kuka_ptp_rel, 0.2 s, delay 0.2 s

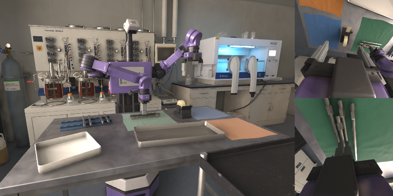R joints 104 15 70 106 -56 -84 22, 396 24 30, 0 0 -100, 100 -1 0, 9. L joints 151 42 39 89 -14 -110 63, 509 292 281, 0 0 -100, 0 -100 0, 94. Torso joints 715. Base. Camera 1364 -243 330, -94 28 -20, 29 96 0

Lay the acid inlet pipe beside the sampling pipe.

R: PTP_REL {A1 -0.11, A2 0.07, A3 0.07, A4 0.02, A5 -0.07, A6 -0.08, A7 0.03}
R: GRIP(0.0)
